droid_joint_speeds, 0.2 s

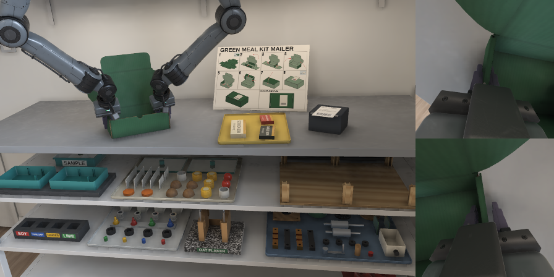R joints 11 21 -80 72 26 -52 57, 349 -113 26, 49 -10 -86, 1 -99 12, 34. L joints 23 28 -96 78 16 -50 83, 346 121 36, 50 0 -86, 0 -100 -1, 13. Torso joints 783. Base. Camera -1205 274 534, 87 -33 -36, -37 -93 -6

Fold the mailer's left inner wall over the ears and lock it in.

[0.00, 0.00, 0.00, 0.00, 0.00, 0.00, 0.00, 0.63, 0.01, 0.03, 0.01, 0.04, 0.00, -0.04, -0.02, 0.94, 0.000, 0.000, 0.000, 0.00]
